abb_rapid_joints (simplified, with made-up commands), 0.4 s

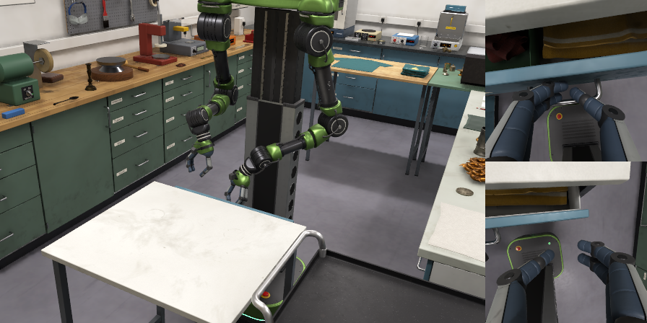R joints -9 -32 126 26 -83 96, 284 -174 165, 14 -22 -97, -2 -98 22, 35, tips 0 -27 145, 12 26 147, -12 25 147. L joints -43 -27 101 27 -37 92, 316 24 68, 52 0 -85, -19 -97 -11, 6, tips 0 14 145, 12 -6 143, -12 -13 147. Torso joints 740. Base. Camera 1844 827 1045, -82 -41 -41, -46 88 4
T_ROB_R: MoveAbsJ [-9.0,-32.1,126.3,25.8,-82.9,96.0], v10, fine, tool0;
T_ROB_R: g_MoveTo 34.7;
T_ROB_R: Set_thumb [0.0,-26.6,145.2];
T_ROB_R: Set_index [11.5,25.6,146.5];
T_ROB_R: Set_middle [-11.5,24.9,146.7];
T_ROB_L: MoveAbsJ [-43.0,-26.7,101.0,27.4,-36.6,92.2], v10, fine, tool0;
T_ROB_L: g_MoveTo 6.4;
T_ROB_L: Set_thumb [0.0,14.1,145.3];
T_ROB_L: Set_index [11.5,-5.6,142.9];
T_ROB_L: Set_middle [-11.5,-13.0,146.6];
Set_torso [739.7];
Set_base [0.0,0.0,0.0];

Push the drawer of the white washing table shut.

T_ROB_R: MoveAbsJ [-9.1,-32.0,126.2,25.8,-82.9,96.1], v10, fine, tool0;
T_ROB_R: g_MoveTo 34.9;
T_ROB_R: Set_thumb [0.0,-26.9,145.9];
T_ROB_R: Set_index [11.5,25.9,146.6];
T_ROB_R: Set_middle [-11.5,25.2,146.8];
T_ROB_L: MoveAbsJ [-34.7,-21.6,96.2,33.9,-33.0,86.1], v150, fine, tool0;
T_ROB_L: g_MoveTo 21.7;
T_ROB_L: Set_thumb [0.0,14.5,145.6];
T_ROB_L: Set_index [11.5,-36.7,151.1];
T_ROB_L: Set_middle [-11.5,-13.4,146.7];
Set_base [-0.1,0.0,0.0];
